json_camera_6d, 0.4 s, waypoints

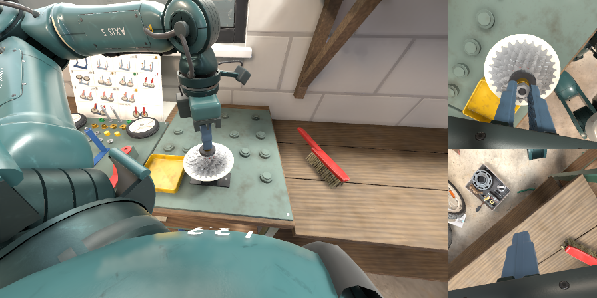R 406 105 174, 0 71 71, -84 -39 39, 0. L -41 -20 349, 0 70 71, 24 69 -68, 16. Base. Head 33 45. Camera 392, 0 -71 -71
{"right": {"position": [0.406, 0.105, 0.174], "rotation": [-0.545, 0.593, -0.592, -0.838, -0.386, 0.385], "gripper": 0.000}, "left": {"position": [-0.041, -0.020, 0.349], "rotation": [0.970, -0.173, 0.172, 0.244, 0.689, -0.682], "gripper": 0.016}, "base": [0.000, 0.000, 0.000], "head": [0.580, 0.786]}

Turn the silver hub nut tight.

{"right": {"position": [0.406, 0.105, 0.174], "rotation": [-0.545, 0.593, -0.592, -0.838, -0.386, 0.385], "gripper": 0.000}, "left": {"position": [-0.041, -0.019, 0.348], "rotation": [0.735, 0.481, -0.477, -0.678, 0.521, -0.519], "gripper": 0.007}, "base": [0.000, 0.000, 0.000], "head": [0.577, 0.786]}
